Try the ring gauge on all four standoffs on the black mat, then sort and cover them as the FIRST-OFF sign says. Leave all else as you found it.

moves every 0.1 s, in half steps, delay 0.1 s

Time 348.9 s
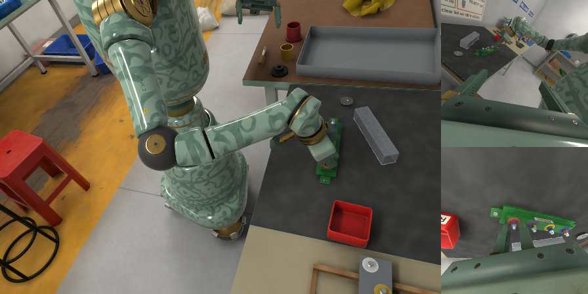C548 R540665372537593508479500598019e449613353 L509623479496528404405469494110e486598599

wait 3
R500498500500500500497
hold
hold
R500482500
R501462497500502500500
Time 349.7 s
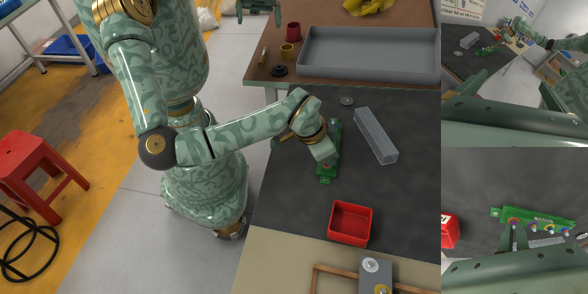C548 R540664372536593508479500598008e449613353 L509623479496528404405469494110e486598599

R501444486500504500500
R503436466500508500500
R506442439500514500500
R508458419500520500500
R510474409501522502500
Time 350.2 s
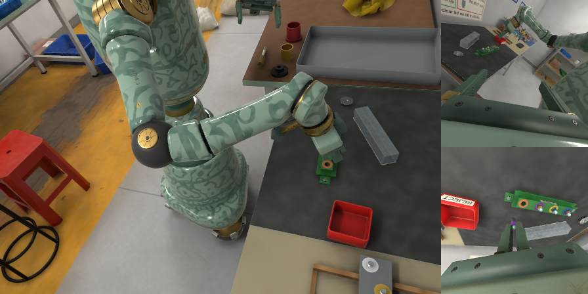C548 R542650362537593505487500599008e450606349 L509623479496528404405469494110e486598599

R511486403500522500500e508492498
R511498403499522498500e511500503
R510510406499522498500
R508532414499520498500
R506550430497518499500
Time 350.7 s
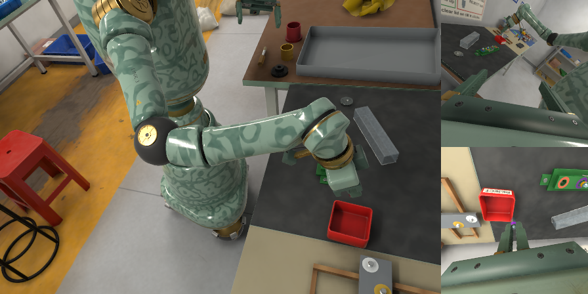C548 R545649337537593498508499600008e452603348 L509623479496528404405469494110e486598599

R503558461
R500556488
R498546501
R498530501
R501514502500500500500
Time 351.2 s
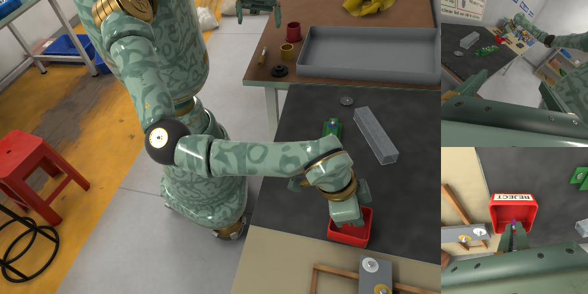C548 R545663329537593495514500599008e455608352 L509623479496528404405469494110e486598599

R500504500
hold
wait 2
R500502500
R500506500
R501508502
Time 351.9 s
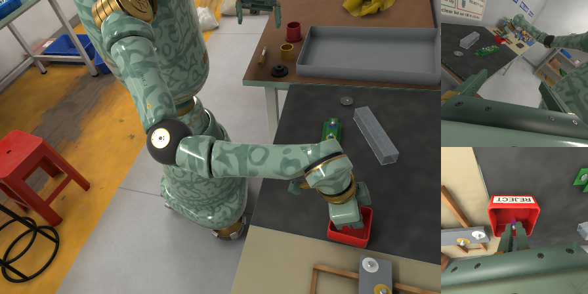C548 R546665329537593495514500599008e456609352 L509623479496528404405469494110e486598599

R500508500
R498508501
R498508501
R500508500
R500500500
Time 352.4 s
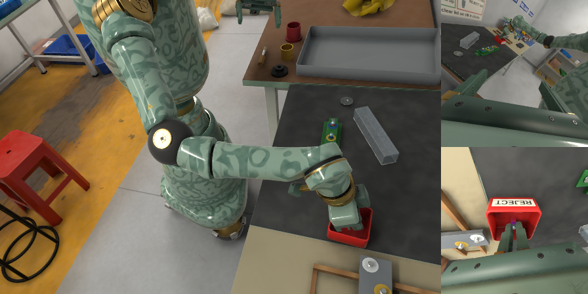C548 R546667330537593495514500599009e456609353 L509623479496528404405469494110e486598599

hold
hold
hold
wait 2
R500500500500500500509
hold
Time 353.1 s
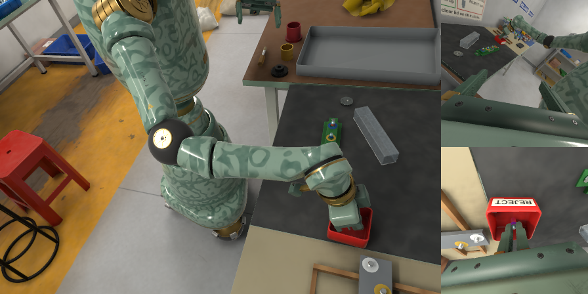C548 R546667330537593495514500599008e456609353 L509623479496528404405469494110e486598599

R500498500
hold
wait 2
R498480501
R499460503
R500444516
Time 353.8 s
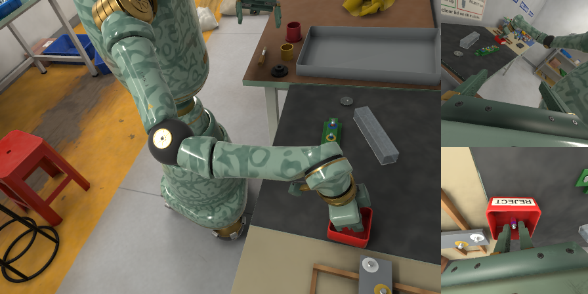C548 R546665330537593495514500599017e456609353 L509623479496528404405469494110e486598599

R501438534500496500500
R504448562500492500500
R507464584500488500510
R508480597501486502500
R508486602501488502500
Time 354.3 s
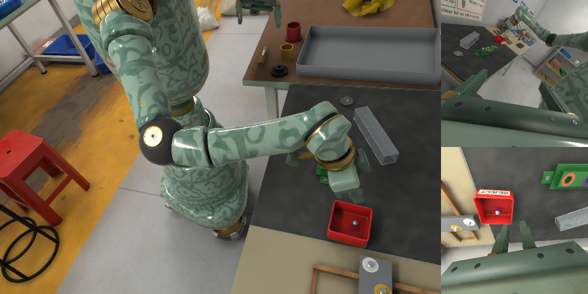C548 R546652339537593496510500600023e454605350 L509623479496528404405469494110e486598599

R508492602500488500500
R508496602502486499500
R508498602503486501500
R508502602501486502500
R507506600500486500500e529528530
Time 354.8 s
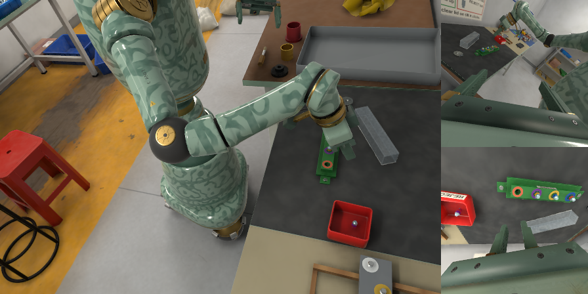C548 R549650369537593501496500600027e458608353 L509623479496528404405469494110e486598599

R507510600502488499500e529532534
R506516598502488499500e529530539
R507520595500488500500
R507524579500490500500
R504528558500492500500
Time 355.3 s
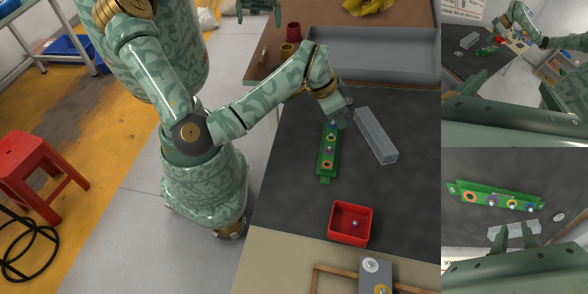C548 R551653396537593505485500599027e466616363 L509623479496528404405469494110e486598599

R501526534
R500522516502498499500
R499512505
R498504501
hold
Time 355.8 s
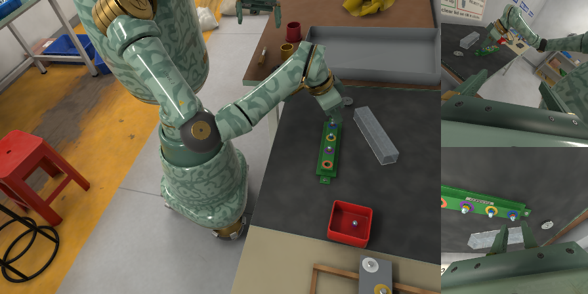C548 R551659405537593507481500598027e468620367 L509623479496528404405469494110e486598599

hold
hold
R500504500500498500500
R500510500501496502496
R499516498
R499516498
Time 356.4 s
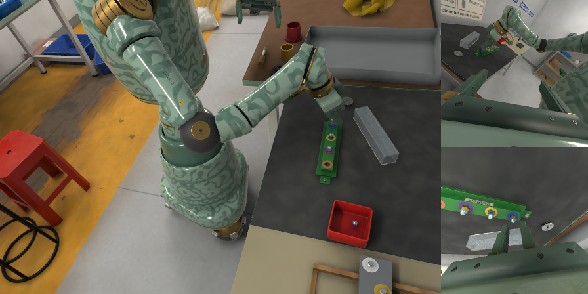C548 R552661405536593508479499598023e468620367 L509623479496528404405469494110e486598599

R498516501
R498514501
R500508500
R500504500
hold
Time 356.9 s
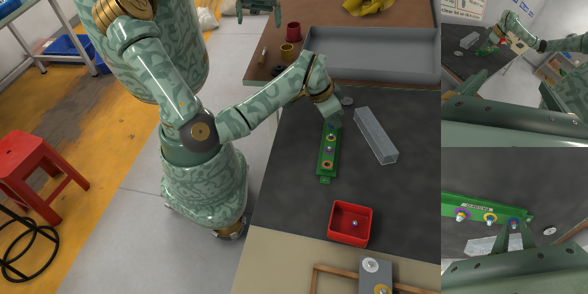C548 R551665405536593508479499598023e467621368 L509623479496528404405469494110e486598599

hold
R500500500500500500496
hold
hold
R497498499500500500487
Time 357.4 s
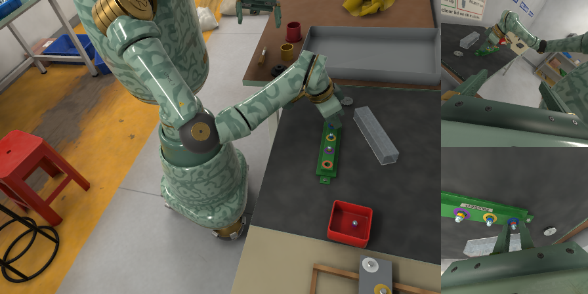C548 R552665405536593508479499598019e467621368 L509623479496528404405469494110e486598599

hold
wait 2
R500500500498500501497
hold
hold
R497484499
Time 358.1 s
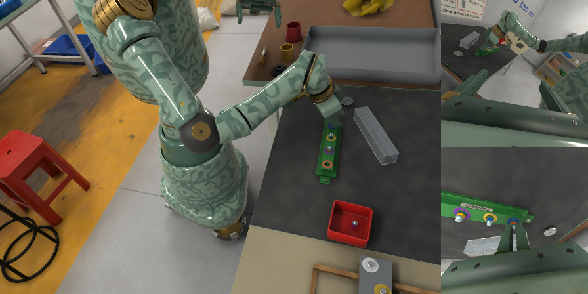C548 R552665405536593508479500598009e467621368 L509623479496528404405469494110e486598599

R498466497
R494456485
R489456469
R483466447e475480466
R479480431e464482461
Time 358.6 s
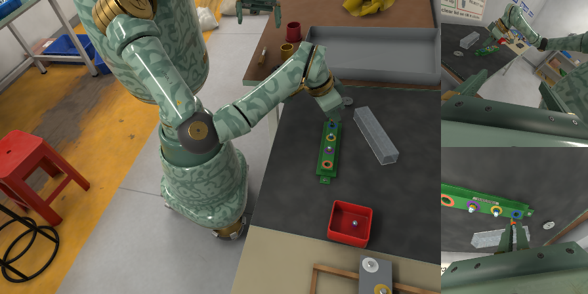C548 R550657401536593507479500598009e467617364 L509623479496528404405469494110e486598599

R473492425e456480461
R475496424
R475504424
R476510426
R481516439
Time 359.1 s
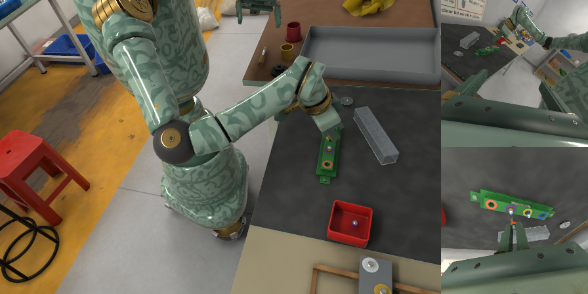C548 R545654384536593508479500598009e456612354 L509623479496528404405469494110e486598599

R487522457
R491524477
R496520493
hold
hold
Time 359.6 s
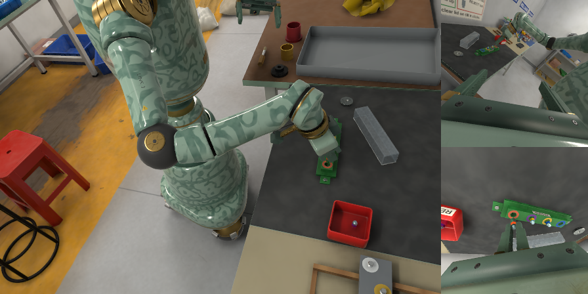C548 R541660372536593508479500598009e450610352 L509623479496528404405469494110e486598599

hold
hold
R500500500
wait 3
R498502501
R498506501500498500500
R498508501
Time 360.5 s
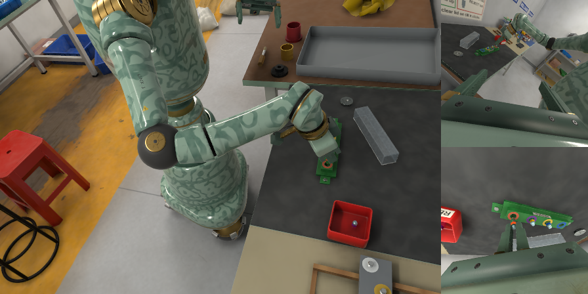C548 R541661372536593508479500598009e450610352 L509623479496528404405469494110e486598599

R499510503
R501510502
R500510500
R498510501
R498510501
